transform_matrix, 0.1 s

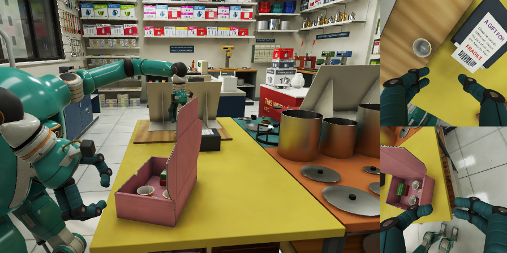R 535 -265 984, 39 43 -81, 19 -90 -39, 36, tips 0 -27 129, 12 26 130, -12 26 131. L 485 443 944, 0 0 -100, 81 -58 0, 55, tips 0 37 146, 12 -35 147, -12 -36 147. Base. Camera 799 -637 1254, -23 93 -29, 97 24 0
right matrix: 0.899 0.192 0.395 0.535 0.002 -0.901 0.434 -0.265 0.439 -0.390 -0.810 0.984; gripper: 0.036; thumb: 0.000 -0.027 0.129; index: 0.012 0.026 0.130; middle: -0.012 0.026 0.131
left matrix: 0.583 0.813 -0.002 0.485 0.813 -0.583 -0.003 0.443 -0.004 0.000 -1.000 0.944; gripper: 0.055; thumb: 0.000 0.037 0.146; index: 0.012 -0.035 0.147; middle: -0.012 -0.036 0.147
base: 0.000 0.000 0.000

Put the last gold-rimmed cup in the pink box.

right matrix: 0.899 0.192 0.394 0.535 0.002 -0.901 0.434 -0.265 0.439 -0.389 -0.810 0.984; thumb: 0.000 -0.027 0.130; index: 0.012 0.025 0.130; middle: -0.012 0.026 0.130
left matrix: 0.680 0.733 -0.006 0.471 0.733 -0.680 0.006 0.504 0.001 -0.008 -1.000 0.939; middle: -0.012 -0.035 0.147
